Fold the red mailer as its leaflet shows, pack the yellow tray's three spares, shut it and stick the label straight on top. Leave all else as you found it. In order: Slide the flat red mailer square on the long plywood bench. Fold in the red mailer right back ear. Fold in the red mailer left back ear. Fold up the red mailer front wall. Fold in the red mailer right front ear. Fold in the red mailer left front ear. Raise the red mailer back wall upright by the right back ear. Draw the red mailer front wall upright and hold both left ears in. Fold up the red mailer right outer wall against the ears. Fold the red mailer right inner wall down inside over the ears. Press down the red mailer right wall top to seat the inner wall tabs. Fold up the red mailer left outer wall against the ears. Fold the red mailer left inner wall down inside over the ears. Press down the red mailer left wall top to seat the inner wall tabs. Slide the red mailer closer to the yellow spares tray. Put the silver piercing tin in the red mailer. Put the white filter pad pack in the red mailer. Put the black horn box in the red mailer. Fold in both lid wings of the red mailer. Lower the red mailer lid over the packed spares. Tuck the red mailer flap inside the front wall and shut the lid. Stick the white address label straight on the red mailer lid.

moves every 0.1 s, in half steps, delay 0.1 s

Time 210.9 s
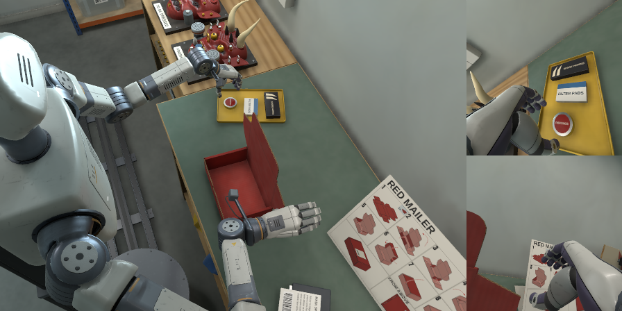C558 R548741355563565543573432495060t515509625i521584625m504585625r487585622l473587609e506694260 L496777498500600500415500447065t515493624i521414625m504413625r488413622l473411609e404738447

Re501518492 Le501530509
Re501518492 Le501530507
R500500500e501518492 Le503528508
R500500500e500516494 L500500500e501524507
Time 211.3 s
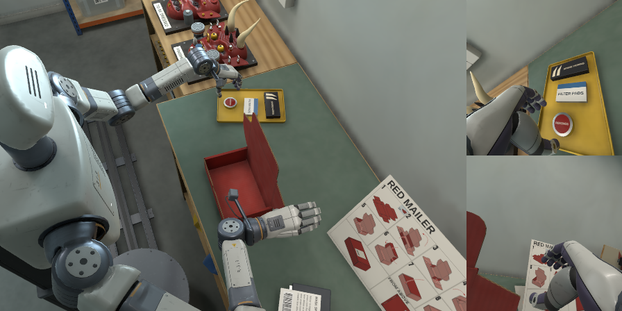C558 R548741355563565543573432495060t515509625i521584625m504585625r487585622l473587609e506698258 L496777498500600500415500447065t515493624i521414625m504413625r488413622l473411609e404745448

Re500512496 Le502516505
hold
hold
hold
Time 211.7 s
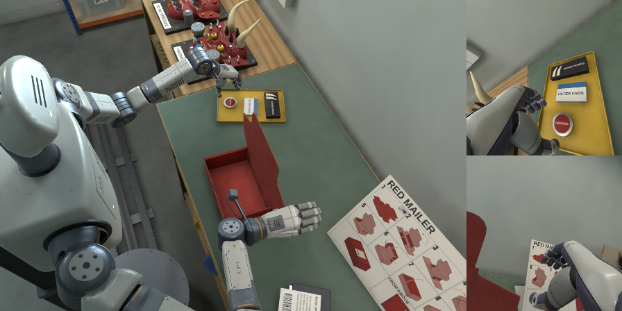C558 R548741355563565543573432495060t515509625i521584625m504585625r487585622l473587609e506699258 L497777498500600500415500447065t515493624i521414625m504413625r488413622l473411609e404747449

hold
L504524495
R500502500 L507546492
L508554490
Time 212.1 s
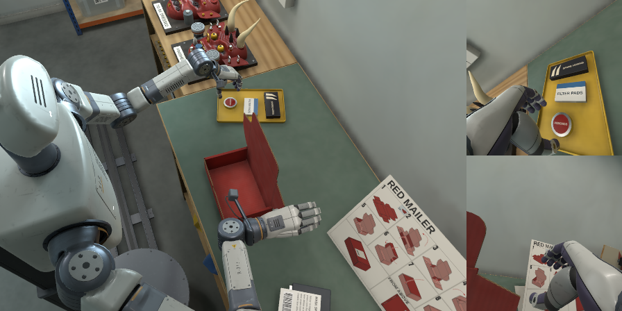C558 R548741355563564543573432495060t515509625i521584625m504585625r487585622l473587609e506699258 L497781497500600500415500447065t515493624i521414625m504413625r488413622l473411609e405747447

L507546492
L505540493
L501530498
L498524499
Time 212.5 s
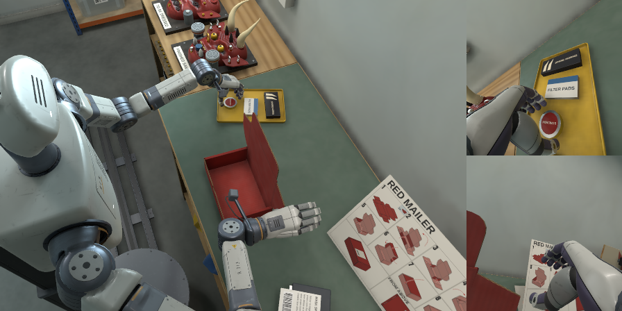C558 R548741355563565543573432495060t515509625i521584625m504585625r487585622l473587609e506699258 L498789496500600500415500447065t515493624i521414625m504413625r488413622l473411609e405749445

L498522499
L500516500
hold
hold
